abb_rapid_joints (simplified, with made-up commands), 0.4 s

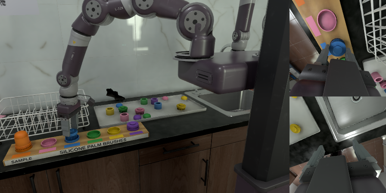R joints 12 9 49 116 -6 -1 6, 327 -244 200, 12 -3 -99, -21 -98 0, 94. L joints 59 66 19 69 0 20 -1, 307 601 68, 5 8 -99, 85 -52 0, 53. Torso joints 911. Base. Camera -492 554 451, 89 -32 -31, -34 -94 -2
T_ROB_R: MoveAbsJ [12.1,9.0,48.6,115.8,-5.6,-0.8,5.5], v10, fine, tool0;
T_ROB_R: g_MoveTo 94.0;
T_ROB_L: MoveAbsJ [59.1,65.7,19.1,69.1,0.5,20.3,-0.9], v10, fine, tool0;
T_ROB_L: g_MoveTo 53.1;
Set_torso [910.9];
Set_base [0.0,0.0,0.0];

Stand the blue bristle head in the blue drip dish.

T_ROB_R: MoveAbsJ [12.1,9.1,48.5,115.9,-5.6,-0.8,5.5], v10, fine, tool0;
T_ROB_L: MoveAbsJ [59.1,68.9,18.9,66.7,0.5,19.6,-0.9], v50, fine, tool0;
T_ROB_L: g_MoveTo 48.8;
Set_base [0.1,0.1,0.0];
